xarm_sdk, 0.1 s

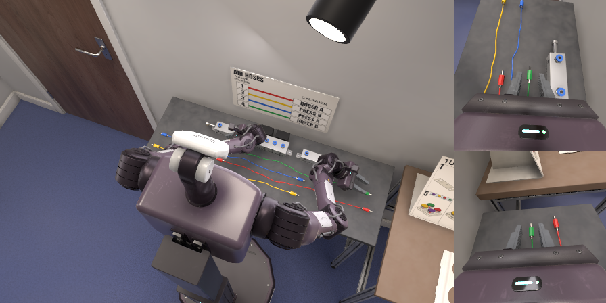R 492 -460 60, 0 -82 -58, -100 -1 0, 34. L 491 153 61, 0 69 -73, 100 0 0, 34. Base. Camera -203 -240 1642, 37 21 -90, 38 -92 -6
right.set_servo_cartesian([492.2, -460.2, 60.1, 179.8, -54.8, -89.6])
right.set_gripper_position(265)
left.set_servo_cartesian([491.0, 152.5, 61.0, -179.6, -43.3, 89.8])
left.set_gripper_position(262)
base.move(0.0, 0.0, 0.0)

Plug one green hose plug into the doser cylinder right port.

right.set_servo_cartesian([492.4, -462.7, 55.1, 179.7, -55.0, -89.5])
left.set_servo_cartesian([490.7, 154.9, 56.1, -179.9, -43.1, 90.0])
